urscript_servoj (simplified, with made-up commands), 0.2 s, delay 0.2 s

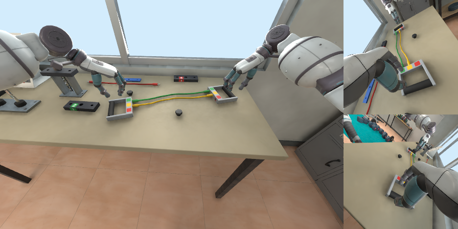R joints 107 47 -56 65 112 -98 -82, 821 -359 72, 0 9 -100, -19 98 8, 50, tips 21 22 153, 30 93 155, 6 94 154. L joints 124 60 -85 96 112 -63 -40, 763 259 90, 1 0 -100, -33 95 0, 34, tips 22 -31 153, 30 -85 155, 5 -86 155. Torso joints 289. Base. Camera 256 -3 441, 71 -2 -71, -3 -100 0
right: servoj([1.8679, 0.8228, -0.9779, 1.1311, 1.9548, -1.7102, -1.4282])
right: rq_move(147)
right: set_thumb([0.021, 0.022, 0.153])
right: set_index([0.030, 0.093, 0.155])
right: set_middle([0.006, 0.094, 0.154])
left: servoj([2.1583, 1.0455, -1.4879, 1.6795, 1.9516, -1.0969, -0.6933])
left: rq_move(181)
left: set_thumb([0.022, -0.031, 0.153])
left: set_index([0.030, -0.085, 0.155])
left: set_middle([0.005, -0.086, 0.155])
set_torso([0.289])
set_base([0.000, 0.000, 0.0000])

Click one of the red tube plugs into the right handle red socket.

right: servoj([1.8462, 0.8357, -0.9627, 1.1391, 1.9832, -1.7108, -1.4332])
left: servoj([2.2055, 0.9609, -1.5553, 1.6505, 1.7622, -0.9642, -0.3213])
left: set_thumb([0.021, -0.030, 0.153])
left: set_index([0.030, -0.086, 0.155])
set_torso([0.288])
set_base([0.000, 0.000, 0.0002])
